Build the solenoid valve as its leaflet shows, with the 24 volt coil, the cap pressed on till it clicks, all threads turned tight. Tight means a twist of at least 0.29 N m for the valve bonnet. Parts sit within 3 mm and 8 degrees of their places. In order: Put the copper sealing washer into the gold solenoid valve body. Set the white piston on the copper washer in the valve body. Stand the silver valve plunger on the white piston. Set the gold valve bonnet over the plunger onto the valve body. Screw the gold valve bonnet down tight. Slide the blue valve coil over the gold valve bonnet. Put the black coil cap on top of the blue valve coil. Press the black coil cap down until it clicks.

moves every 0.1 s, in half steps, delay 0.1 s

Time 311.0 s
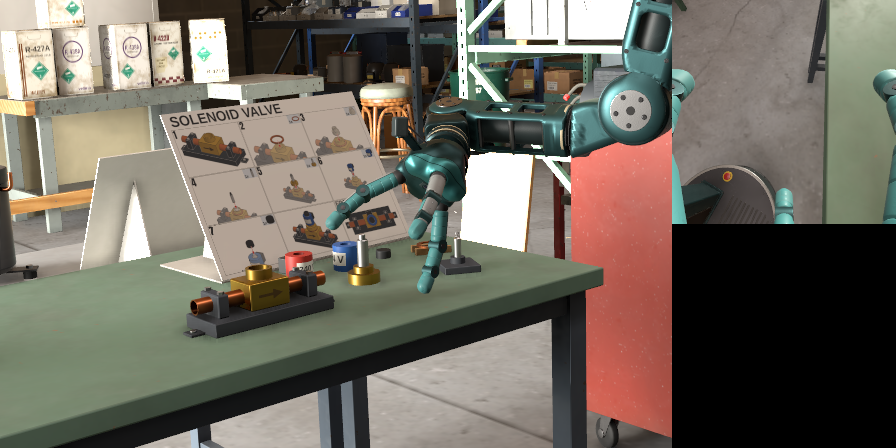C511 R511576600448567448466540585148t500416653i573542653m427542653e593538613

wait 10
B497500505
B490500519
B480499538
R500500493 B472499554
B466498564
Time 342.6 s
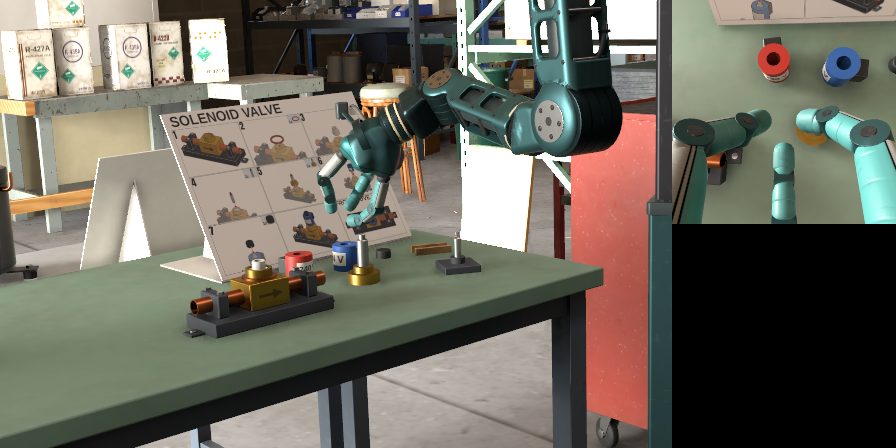C511 R499578675460583539592533522025t500479652i518510652m482510652e570539600

R561508534482526491500
R564510531479526488500
R565510529475526487500
R567510527473526484500
R567510527473526484500
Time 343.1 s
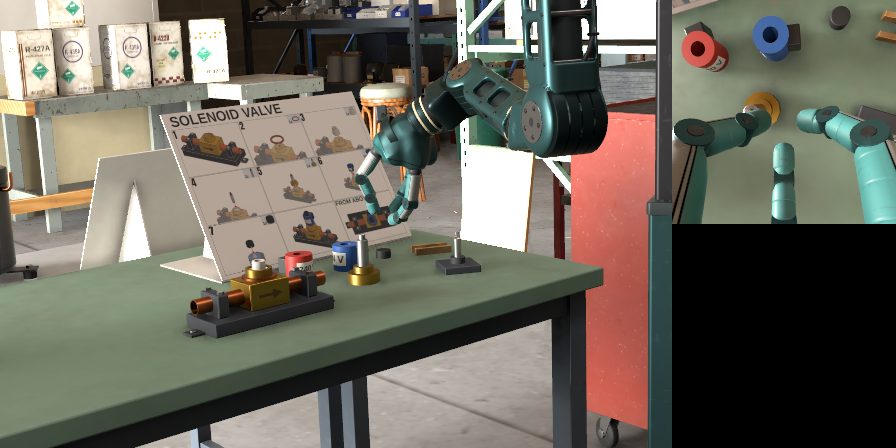C511 R515581683475592530596527495025t500479652i518510652m482510652e566540602

R565510527473524484500
R565510529473524484500
R567512527473524484500
R561510526475524485500
R554510522477520485500
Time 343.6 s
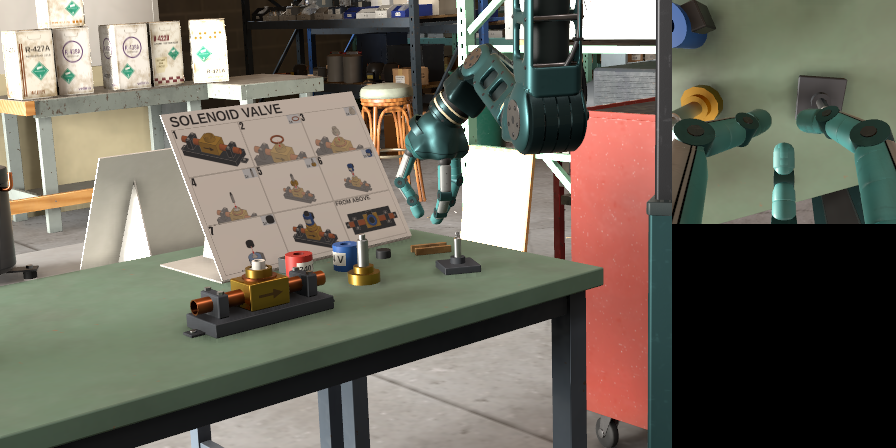C511 R533584690493599511595510470025t500479652i518510652m482510652e563540613

R541506518484516489500
R528504512490510493500
R515502506495506496500
hold
hold
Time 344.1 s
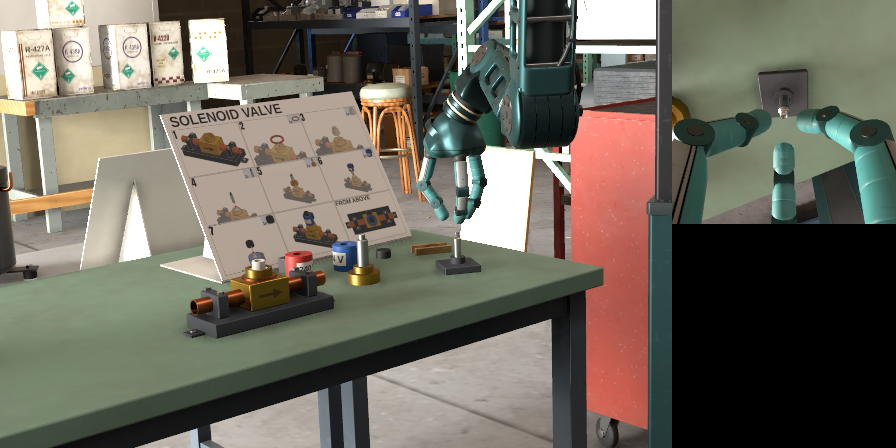C511 R541585693500600500592500460025t500479652i518510652m482510652e563539621

hold
R498510499
R498522499
R498530499
R498532499
R500532500
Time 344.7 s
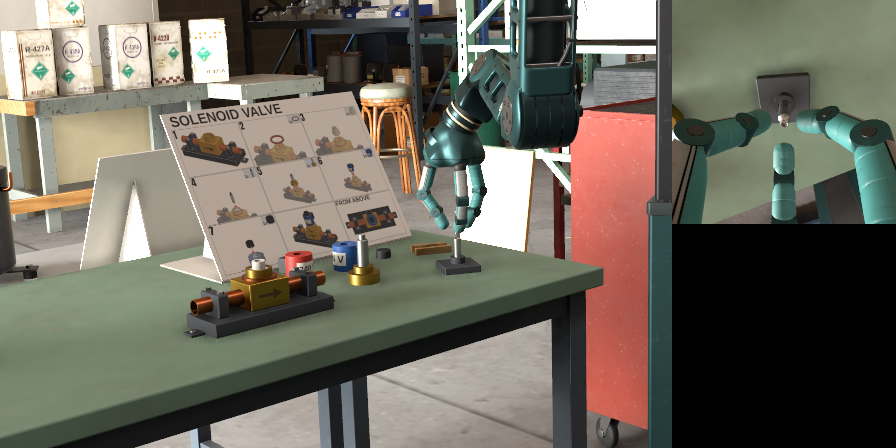C511 R541590693500600500591500459025t500479652i518510652m482510652e563540620

R500532500
R500530500
R501524498t500502500i499499500m501499500
R500514500500498500500t500504500i497498500m503498500
Rt500504500
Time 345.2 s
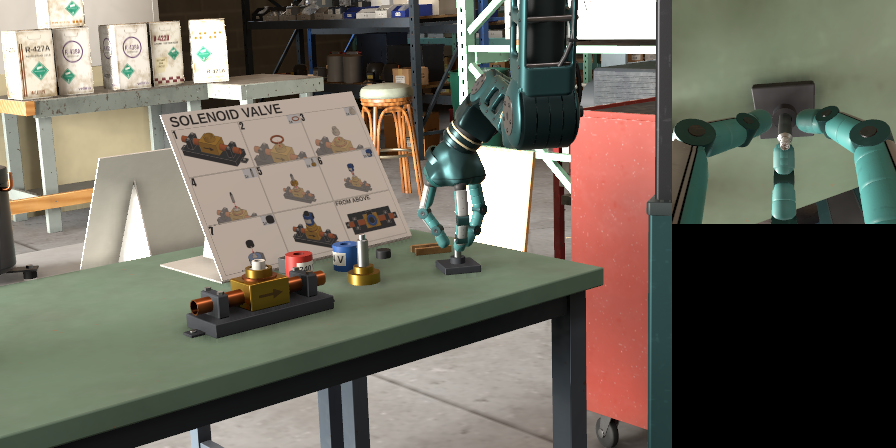C511 R541597693500600500591500460024t500480652i518510652m482510652e563540620

Rt500504500i496498500m504498500
R500498500500502500500t500504500i496498500m504498500
Rt500504500i496498500m504498500
Rt500504500i496498500m504498500
Rt500504500i496498500m504498500
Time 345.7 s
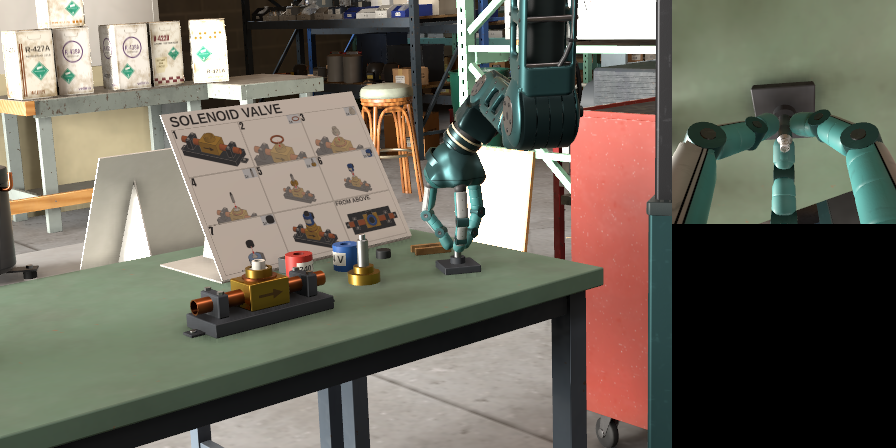C511 R541597693500600500591500460011t500487652i512507652m488507652e563540620

Rt500502500i501500500m499500500
Rt500502498i496498497m504498497
Rt500505497i492495495m509495495
Rt500508496i489493494m511493494
hold
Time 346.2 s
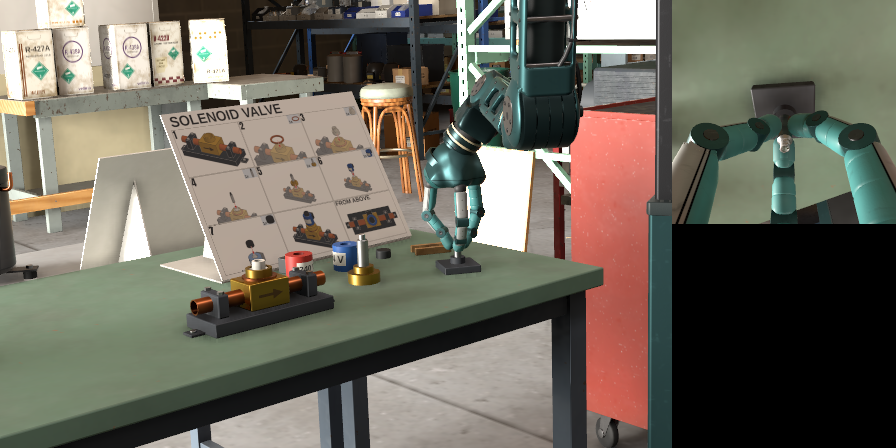C511 R541597693500600500591500460007t500489652i511506652m489506652e563540620

hold
R500486500
R500468500
R500448500
R497438497502498501500
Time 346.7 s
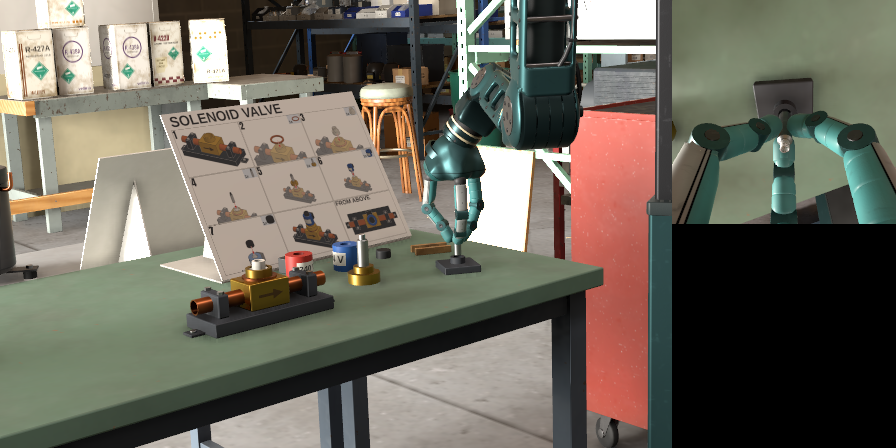C511 R541593693500600500591500460007t500489652i511506652m489506652e563540620

R483440493505494504500
R470450487510490507500
R454466481518486509500
R441480475523480513500
R433486471525478515500
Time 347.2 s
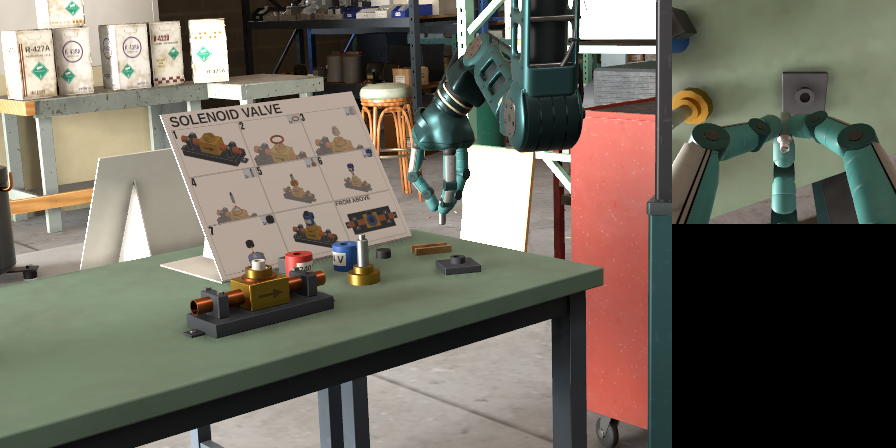C511 R533581690494599510594509468007t500489652i511506652m489506652e563540616

R433486471526476518500
R433486473527476516500
R433486473527476516500
R433486473526478518500
R433488473526478518500
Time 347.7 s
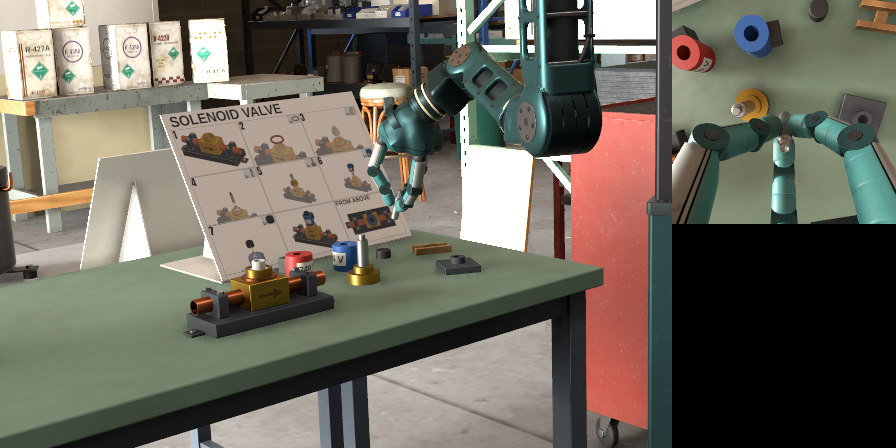C511 R516577684477593530596526492007t500489652i511506652m489506652e565540604

R435488471523478515500
R436490468520476512500
R438490464515476506500
R439492460508476500500
R440494454502476492500
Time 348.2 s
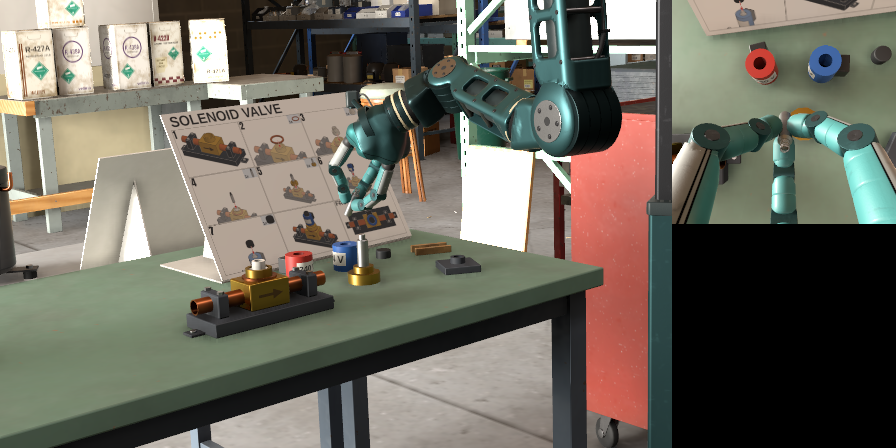C511 R500574677463584539593535514007t500489652i511506652m489506652e570539599

R443496451496476486500
R445498445489476480500
R448498442486476477500
R448498440484476475500
R448500440485478473500
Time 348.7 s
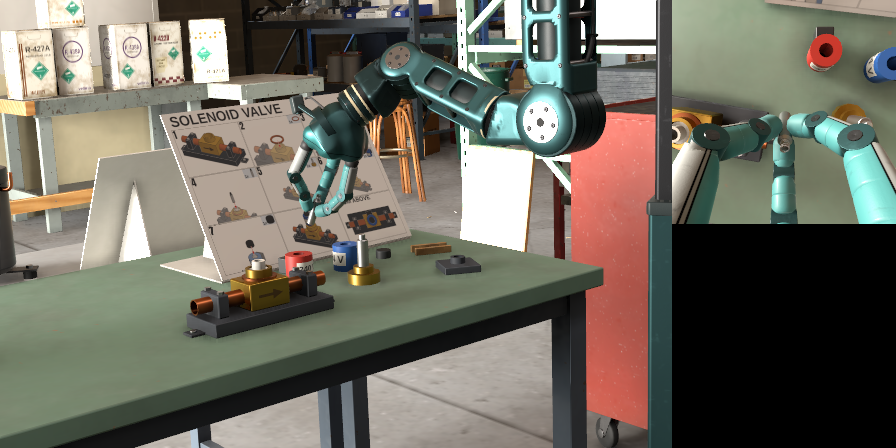C511 R485574661469591526591522534007t500489652i510506652m489506652e567540607

R446500441483478472500
R446500439482476474500
R446498439482476474500
R448500442484478475500
R454500450486480477500
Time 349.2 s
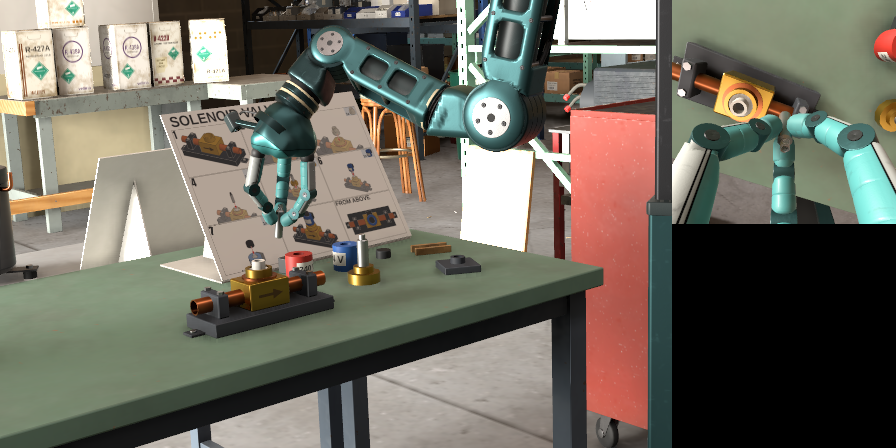C511 R472574645489599508586506550007t500489652i511506652m489506652e551539618

R462500456488484482500
R477506473493490490500
R489512487495494495500
R497510495
hold
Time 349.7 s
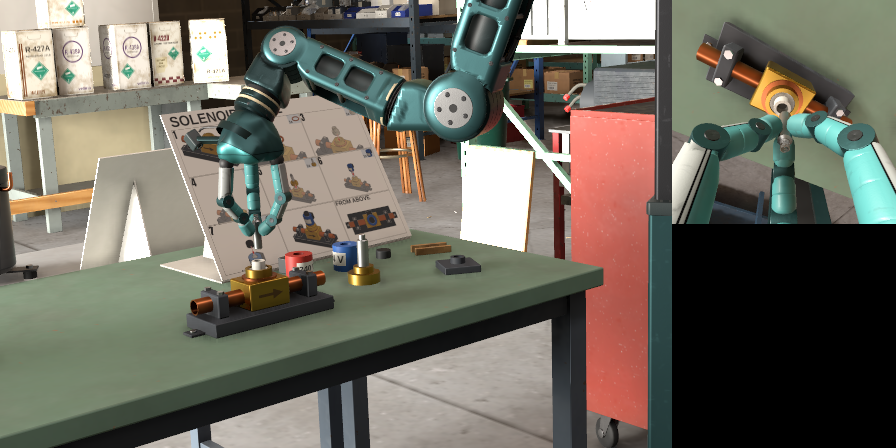C511 R465576637500600500581500559007t500489652i511506652m489506652e538535622

hold
hold
R500502500
R500506500
R501510498
R501512498499500502500
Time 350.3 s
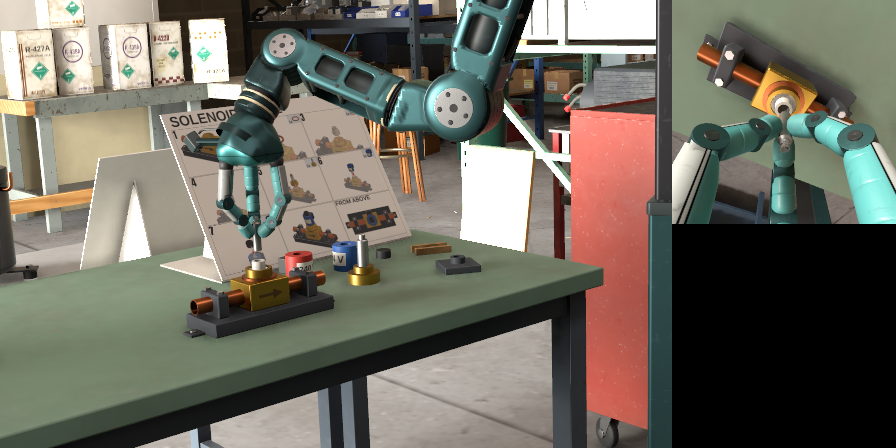C511 R465576637500600500581500559007t500489652i511506652m489506652e538535622

R501512498
R500512500
R500512500
R502514501
R500512500
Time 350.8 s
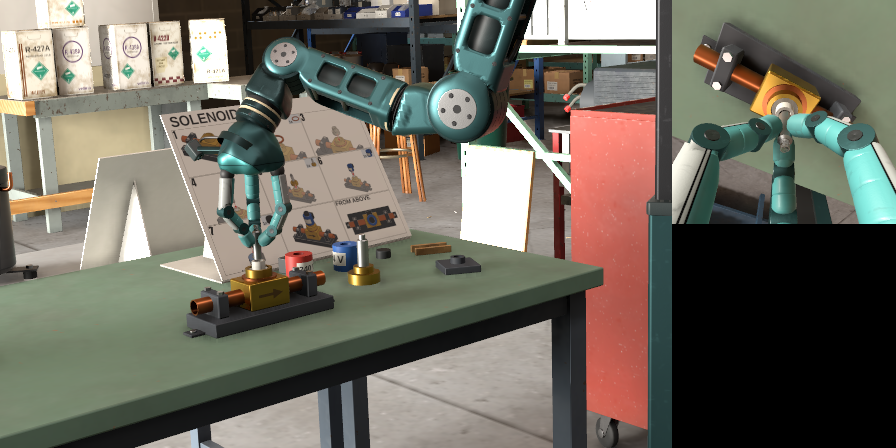C511 R465579637499600500581501559007t500489652i511506652m489506652e539536621

R500512500
R500510500
hold
R500502500
hold
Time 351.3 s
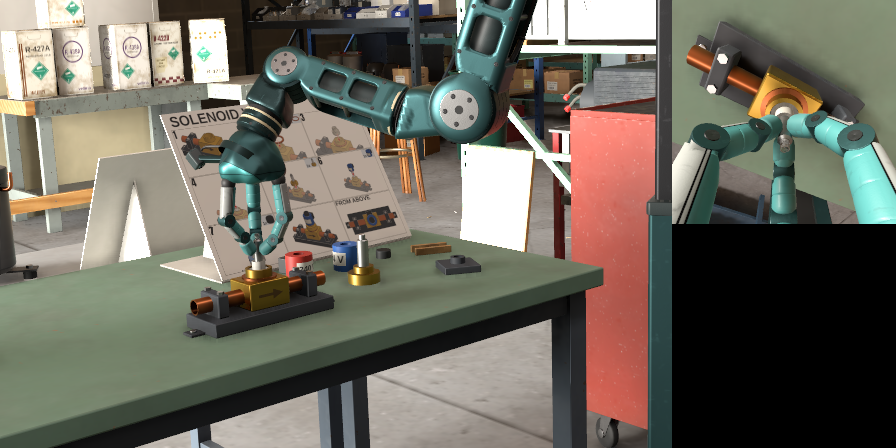C511 R465582637499600500581501559007t500489652i511506652m489506652e539536621

hold
Rt500505497i493497496m507497496
Rt500501499i498499499m502499499
Rt500499500i501500500m499500500
Rt500499500i501501500m499501500
Rt500498500i502501500m498501500
Rt500498500i502501500m498501500
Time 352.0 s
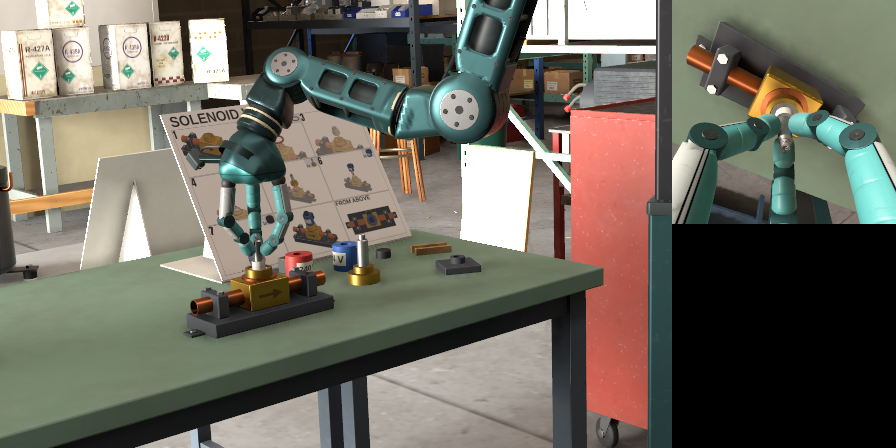C511 R465582637499600500581501559010t500488652i512507652m488507652e540536621

Rt500494500i505503500m495503500
Rt500494500m496502500
hold
hold
R500496500
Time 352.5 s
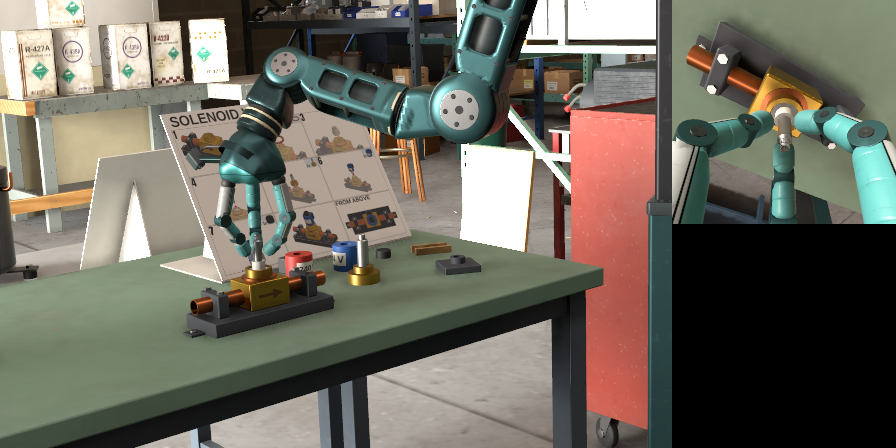C511 R465582637499600500581501559021t500481652i517510652m484509652e540536621

R500484500
R500468500m499500500
R501452502
R505446505502502501500t500495500i503502500m496502500
R514460516504506507500t500490500i508505500m492505500
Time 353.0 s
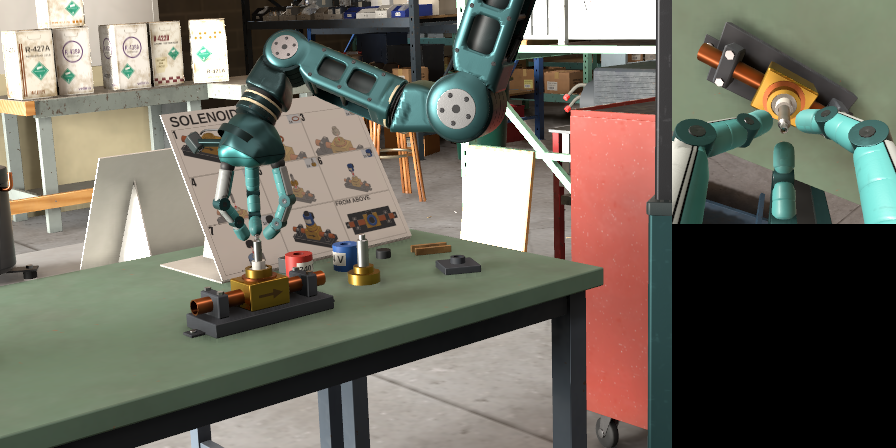C511 R465575637499600500581501559023t500480652i517510652m483510652e539536622

R523480527508512517500t500486500i513507500m488507500
R532496540512516524500t500484500i515509500m485509500
R539502546513516527500
R540504549515518529500
R538504548515518529500
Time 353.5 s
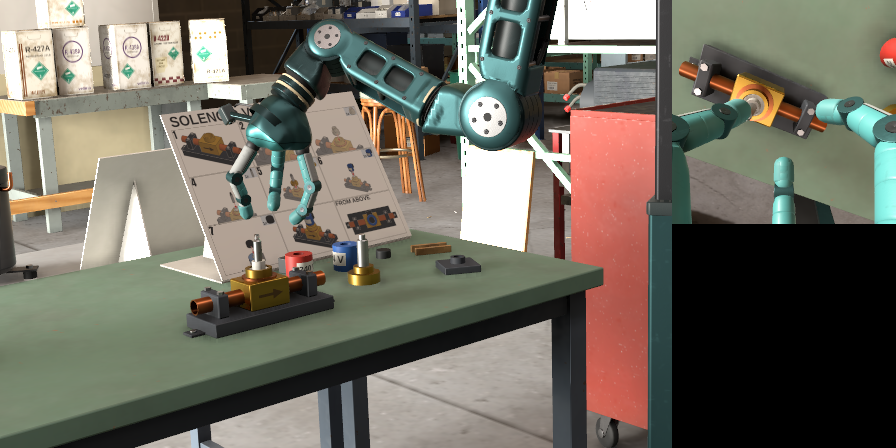C511 R472571646482598509586511550062t500460652i534520652m466520652e549539619

R538504548515518529500
R538506548515518529500
R538506548514518531500
R536506548515518529500
R534504543513516527500
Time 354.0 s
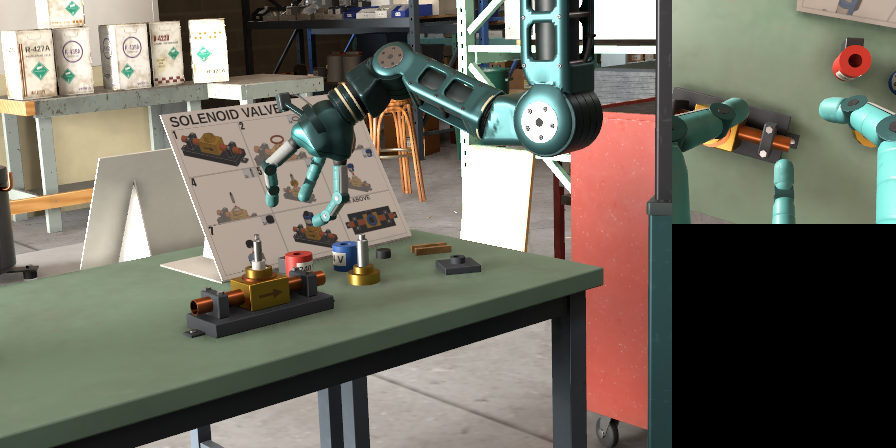C511 R481572659459588525588530538065t500459652i535520652m464521652e566540608

R528504535512514522500
R520504526508510515500
R512502518506508510500
R506500510
hold
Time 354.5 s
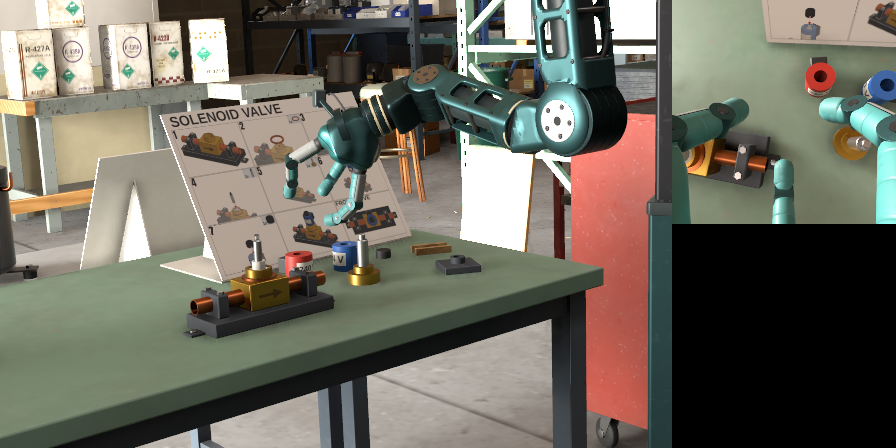C511 R486572667450579536586540533065t500459652i535520652m464521652e572539601

hold
hold
B497500494
B489500479
R502500501 B479501461
B473501450
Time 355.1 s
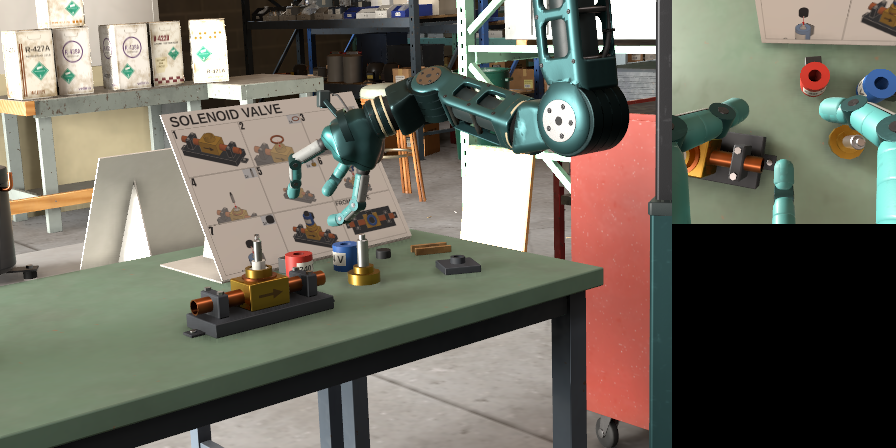C511 R489573668451579537587540530065t500459652i535520652m464521652e573539600

B475501454
B484500470
hold
R488506502
hold
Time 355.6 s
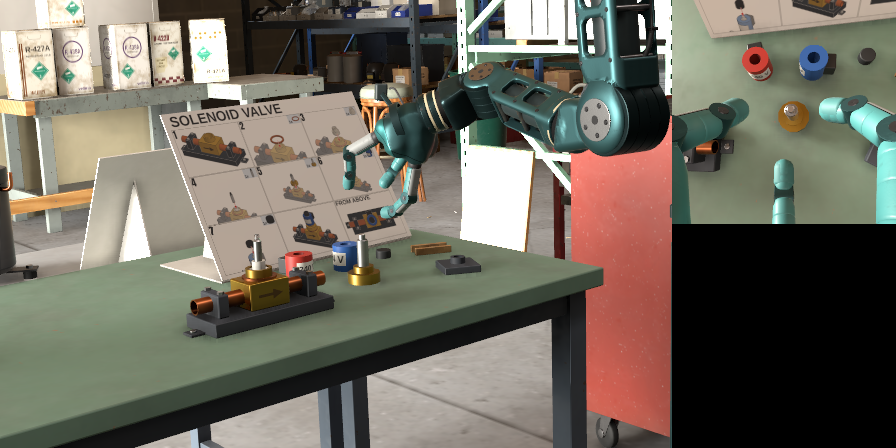C511 R508572674455578544589541519065t500459652i535520652m464521652e581539596

hold
hold
hold
R502500500496500497500
R495504505491500491500
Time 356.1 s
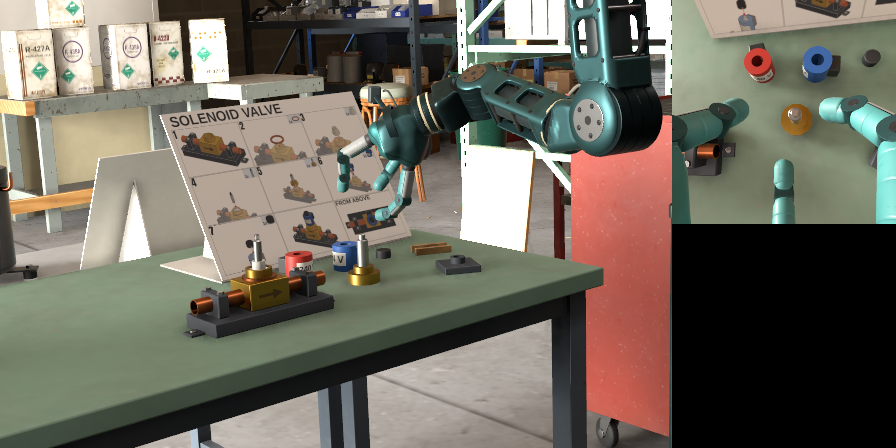C511 R507572674455578543589540520065t500459652i535520652m464521652e581539596

R490508511486500484500
R490510513481500479500
R494510515475502477500
R496510516473502474500
R494510515471500472500
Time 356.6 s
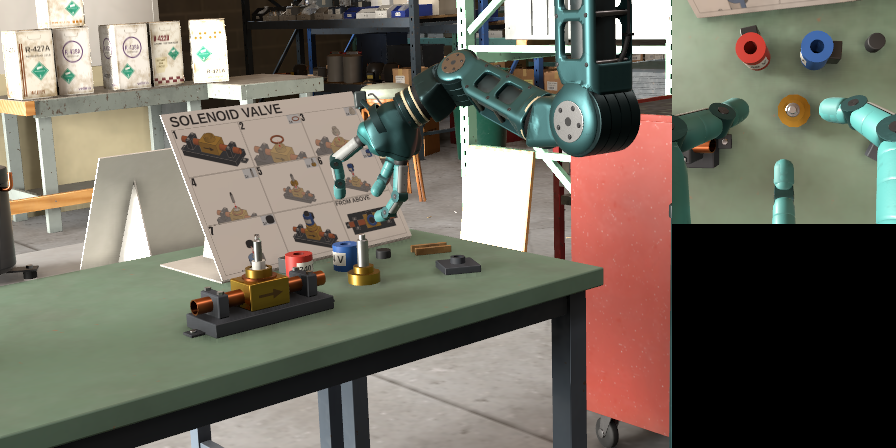C511 R505575676467589532594530514065t500459652i535520652m464521652e576540605

R492512515472500470500
R489512519472500470500
R492514517473502472500
R494518513477500477500
R497524510482500484500
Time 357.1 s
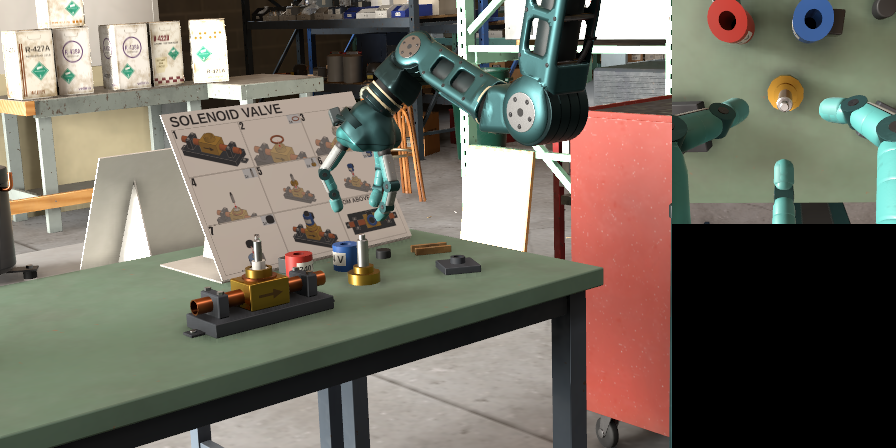C511 R504578680489599511599510510065t500459652i535520652m464521652e563538624

R497528506489500491500
R498530502
R500520500
hold
R500500500
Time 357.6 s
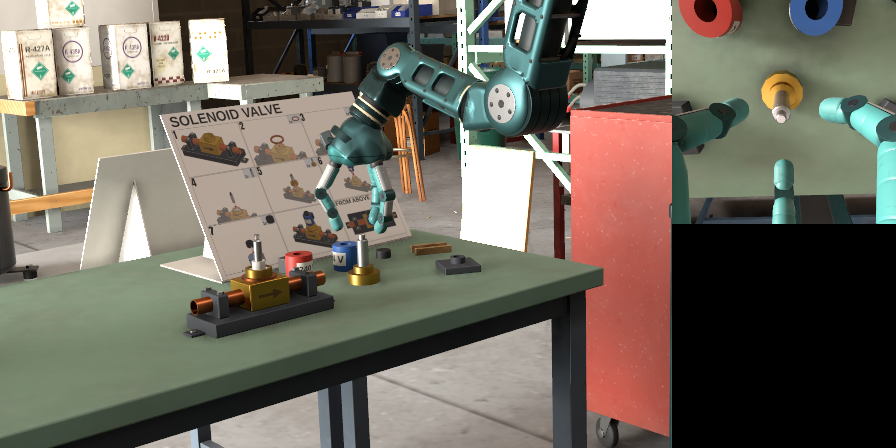C511 R504585681500600500600500509065t500459652i535520652m464521652e559536629

hold
R500502500
R498514500
R498532502
R496552501500500498500
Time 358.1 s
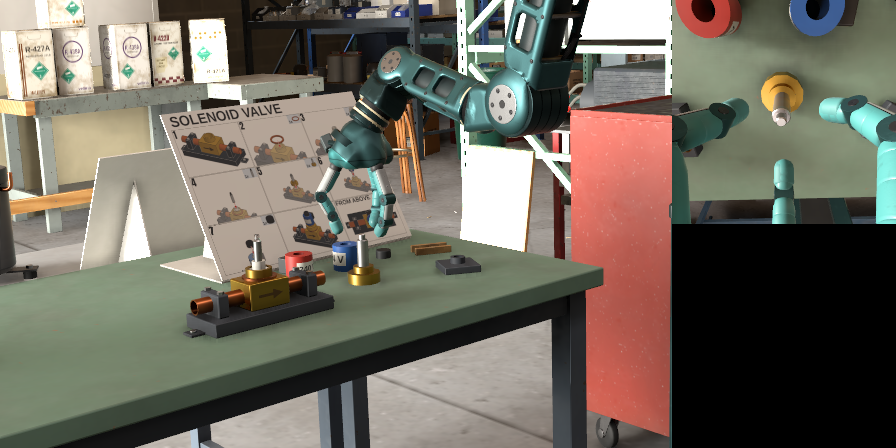C511 R504587681499600500600501509065t500459652i535520652m464521652e559536629

R494566503
R494564503
R498554502
R500542500
R500532500t500502500i498499500m502499500
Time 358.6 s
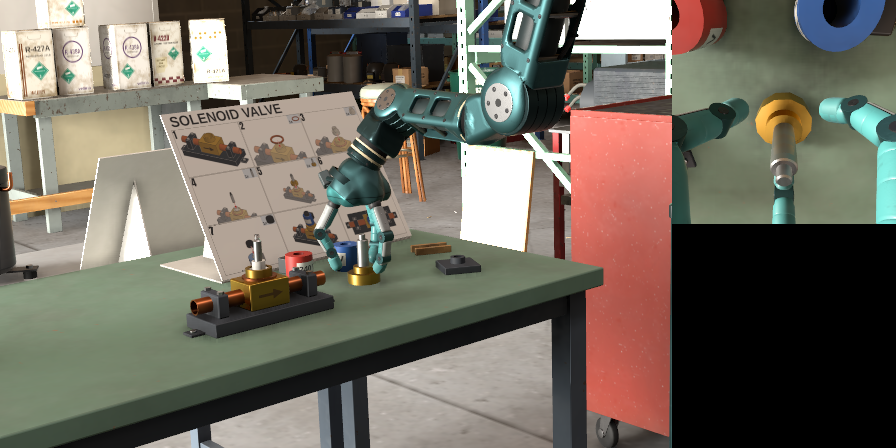C511 R503602682500600500600500509065t500459652i535520652m464521652e558536630

R500518500t500504500i496498500m504498500
R500506500500498500500
Rt500504500i496498500m504498500
R500498500500500500500t500504500i496498500m504498500
R500500500t500504500i496498500m504498500
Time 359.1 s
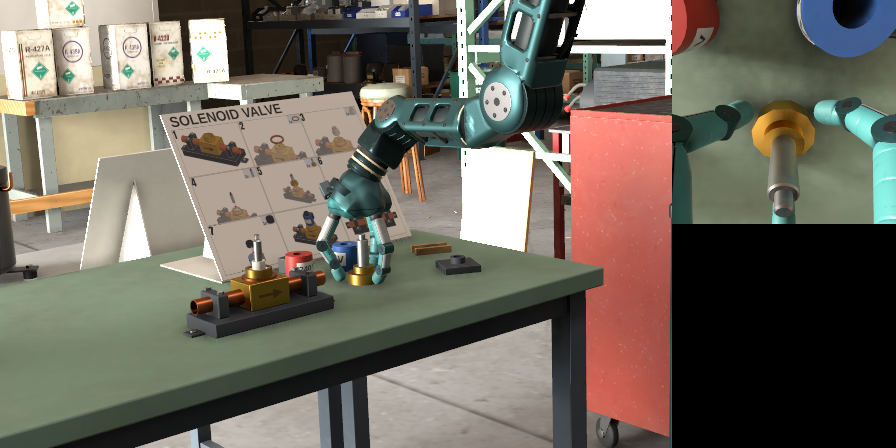C511 R503605682500600500600500509055t500464652i531518652m469518652e558535631

Rt500504500i496498500m504498500
Rt500504500i496498500m504498500
Rt500499500i496498500m499501500
Rt500501500i498499500m502499500
R498500500500502502500t500507498i492496497m509495497
Rt500512496i486492494m516491494
Rt500513496i484491493m517490493
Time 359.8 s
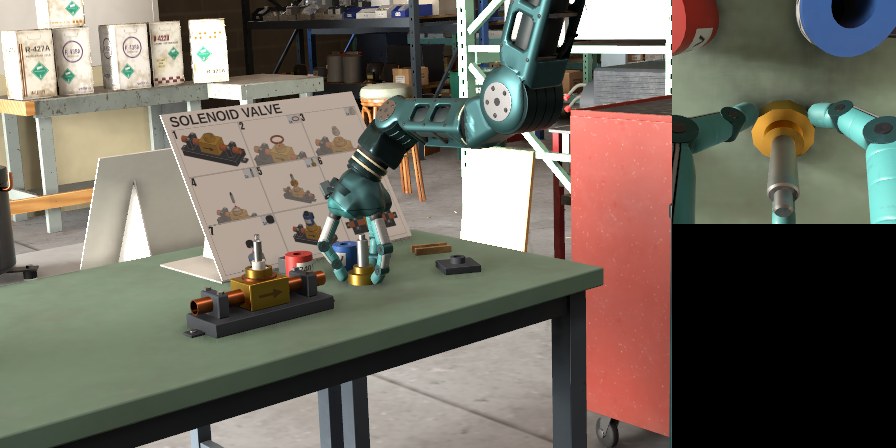C511 R503605682500600500600500509048t500468652i527515652m471517652e558535630

hold
hold
R502482500
R502466500
R500446500502498500500
R497434496502498500500
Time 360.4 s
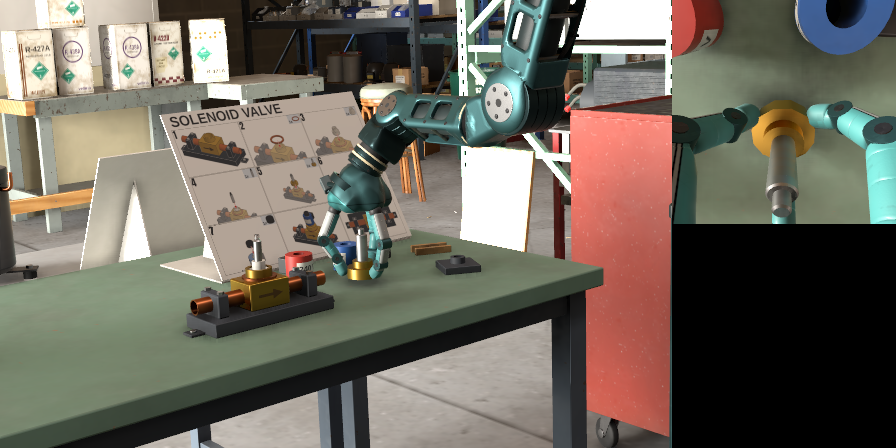C511 R502602682499600500600501508045t500469652i526515652m472516652e559536630

R492434487505494505500
R485444478509488509500
R478460467514480514500
R471468462518476518500
R467474457519474521500
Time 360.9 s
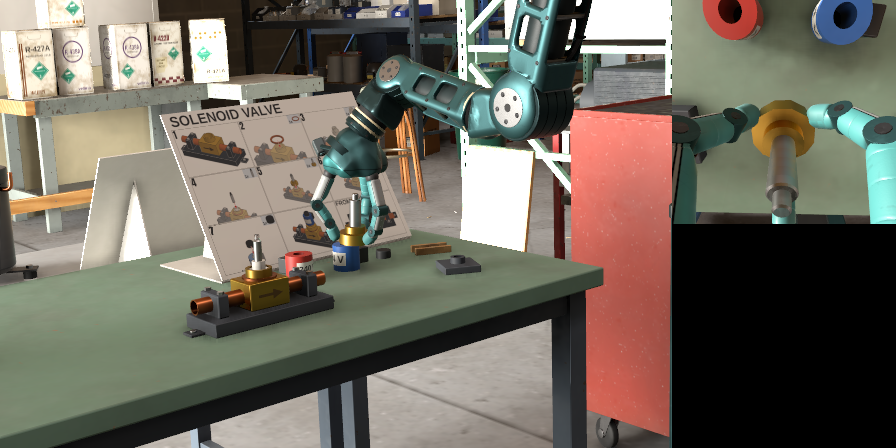C511 R500588679495600505599505515045t500469652i526515652m472516652e561537625

R467474457521474523500
R467474457521474523500
R469474458519474521500
R467474457518474518500
R467476457516474516500
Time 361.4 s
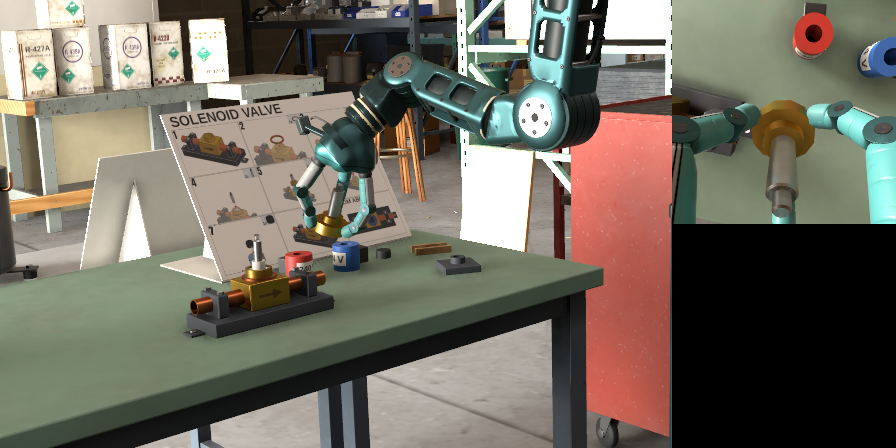C511 R491581667472594520589518541045t500469652i526515652m472516652e567539615

R467476457511474509500
R465478459506474503500
R463480461501474492500
R463484461498474486500
R463486461495476477500
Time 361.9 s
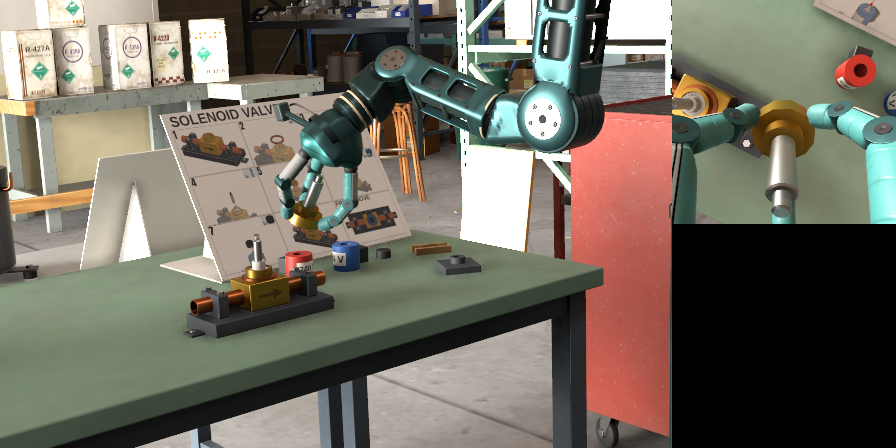C511 R482575656462590521576518562045t500469652i526515652m472516652e567539614

R463486459491476473500
R461484459490474470500m517492494
R461486459490474470500m517492494
R461488461490476472500m517492494
R463488461491476473500m517492494
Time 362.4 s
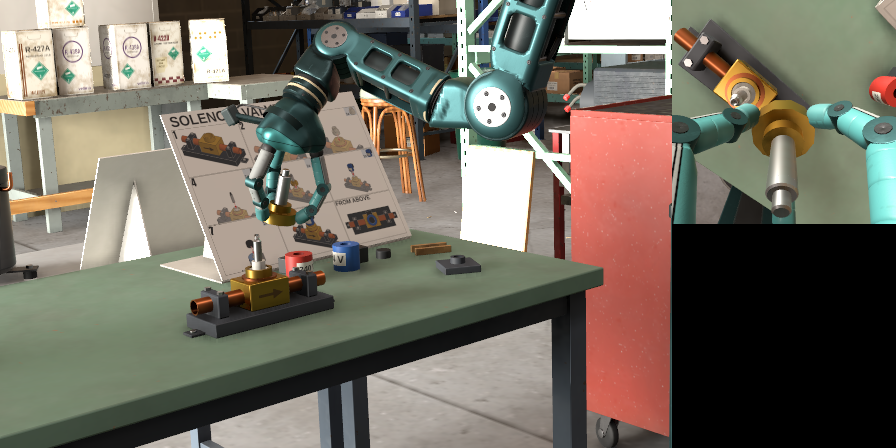C511 R472572646480598508563507577045t500469652i526515652m472516652e549535622

R468488466491478475500m517492494
R474492470492482481500m517492494
R484504482496490487500m517492494
R493514491m517492493
R500512498t500512495m517492493
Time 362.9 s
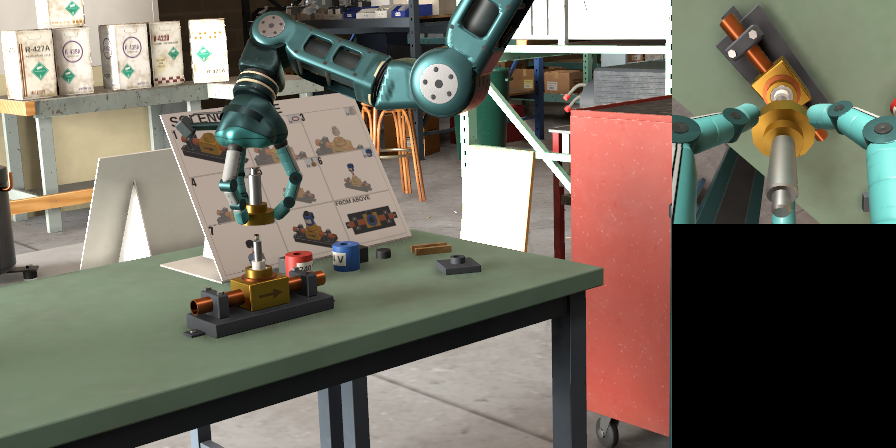C511 R465570637499600500550500586045t500469652i526515652m473516652e533527626

R502504500m517492494
Rm517492494
Rt500512496m517492494
Rm517492494
R500504500500498500500m517493494
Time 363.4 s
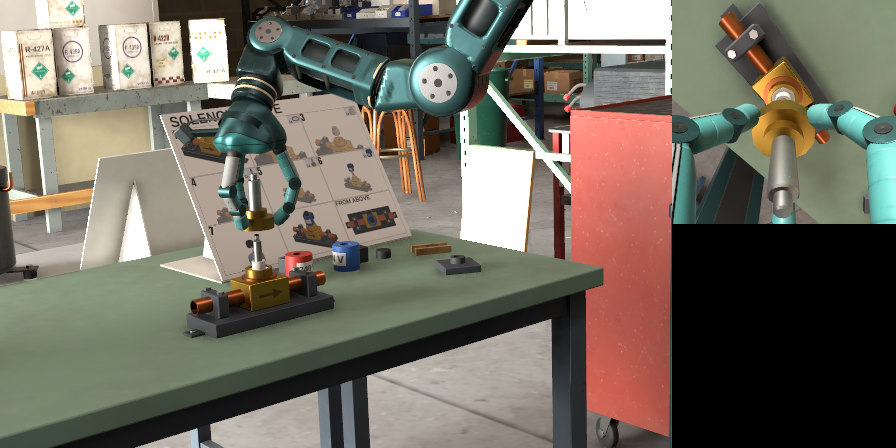C511 R465572637500600500550500586045t500469652i526515652m472516652e533527626

R500508500m517493494
R500510500m517493494
R500512500500500498500m517493494
R500512500m517493494
R498510500m517493494
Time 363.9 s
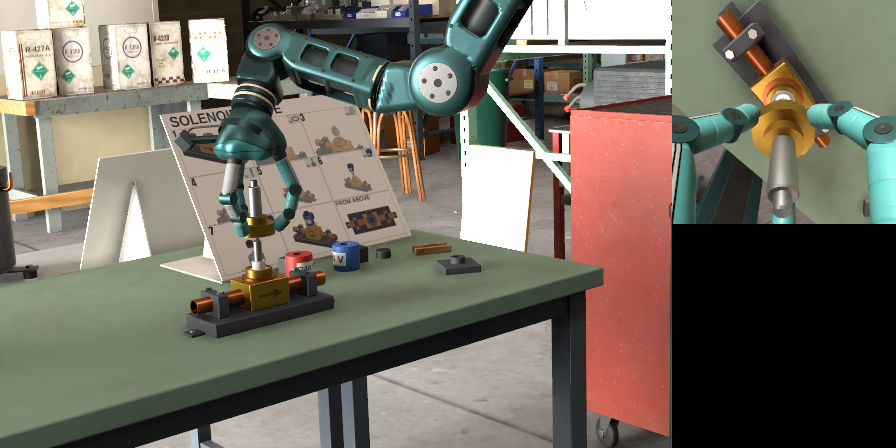C511 R465574637500600500550500587045t500469652i526515652m472516652e533527626

R498510500m517493494
R500512500m517493494
R502510500m517493494
R502510500m517493494
R500510500m517493494
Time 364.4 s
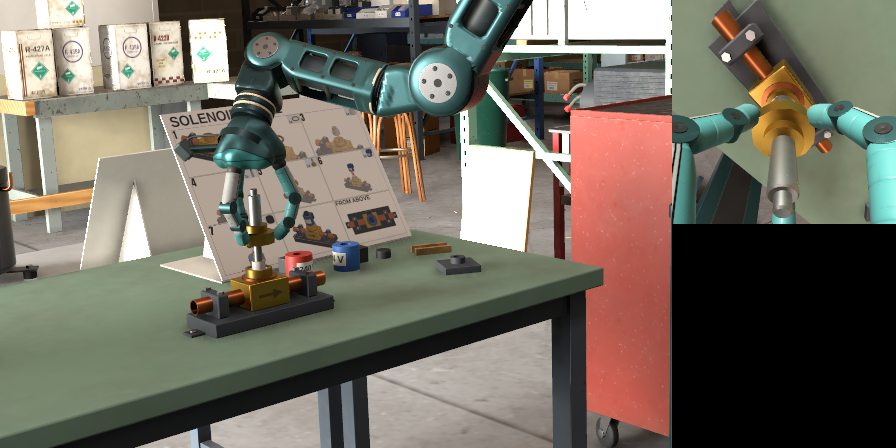C511 R465578637500600500550500587045t500469652i526515652m472516652e533527626

R500512500m517493494
R500512500m517493494
R500512500m517493494
R500510500m517493494
R500510500m518493494
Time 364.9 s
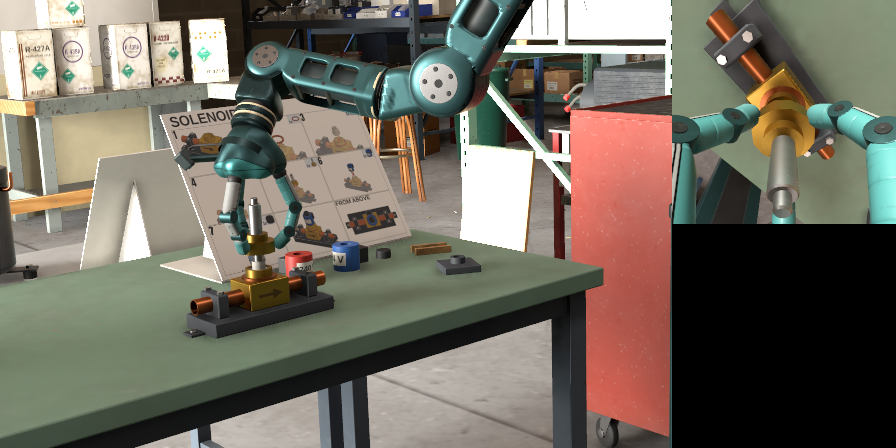C511 R465581637501600500550500587045t500469652i526515652m472516652e534528626

R502510500500500502500i485492495m518493494
R502512498499500504500m518493494
R504510501499500506500m518493494
R504510501499500508500i485491494m518493493
R504510501501500508500m518493493
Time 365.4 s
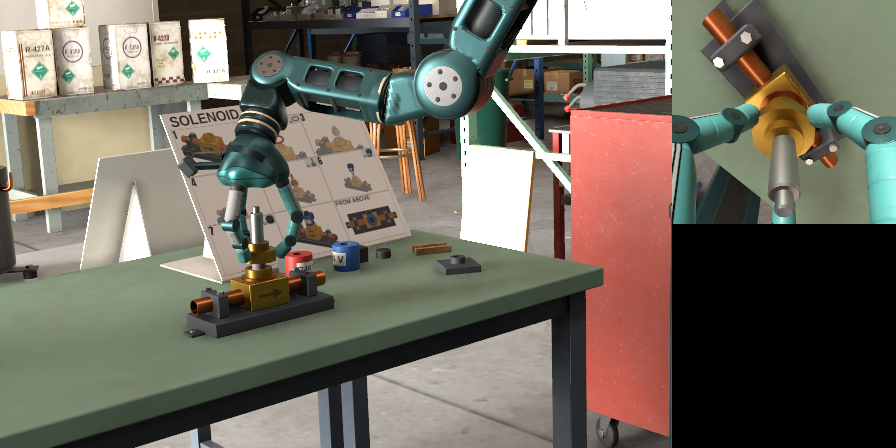C511 R465584637498600500550501587045t500469652i526515652m473516652e535528625

R502510500501500508500m518493493
R502510500m518494494
R500508500m518494494
R496506499m518494493
R494502499500500498500m518494493
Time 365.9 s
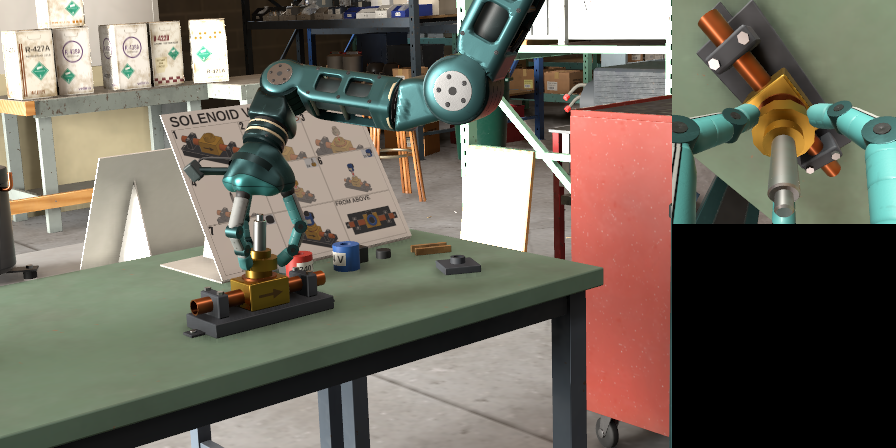C511 R466587637493600500550504587045t500469652i526515652m473516652e538530625

R496502499499500494500m518494493
R496500499499500492500m518494494
R498502500501500492500m518494494
R498504500501500492500m518494494
R500506500m518494494
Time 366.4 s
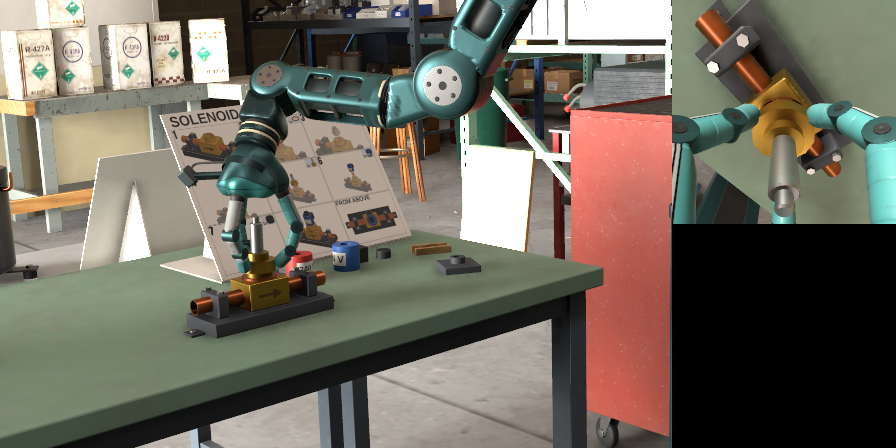C511 R465587637499600500550501587045t500469652i526515652m473516652e535528625

R502504500m518494493
Rm518494493
Rm518494493
R500502500m518494494
Rm518494494
Rm518494494
Rt500514495i483490493m520493492
R500502500500502500500i483490492m521493492
R500502500500518500500m521493492
